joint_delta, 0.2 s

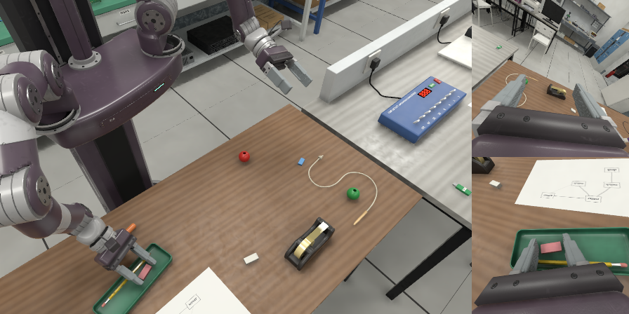R joints 40 71 37 101 -37 -69 156, 367 -279 24, 73 13 -68, 18 -98 0, 49. L joints 35 -7 69 101 -56 -61 -148, 469 281 338, 92 -23 -32, -14 -95 29, 94. Torso joints 785. Base. Camera 748 -404 879, -37 53 -76, 81 58 1

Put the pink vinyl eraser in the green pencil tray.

R500499500501500501500501
